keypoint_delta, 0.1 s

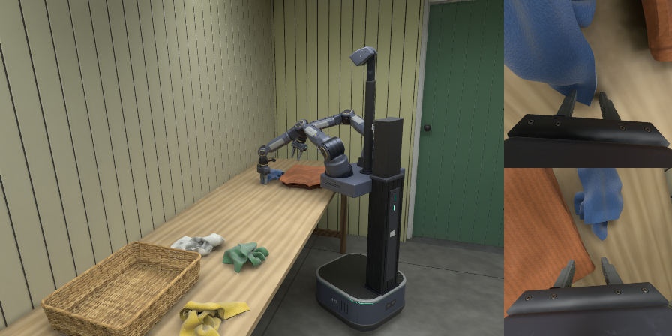R 284 680 2581, -32 95 4, -67 -25 70, 49. L 43 798 2405, -2 100 5, 45 6 -89, 43. Base. Camera 1612, -1 28 96, 100 5 0

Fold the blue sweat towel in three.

R500500500 L500503500503500497499500505 B500500500
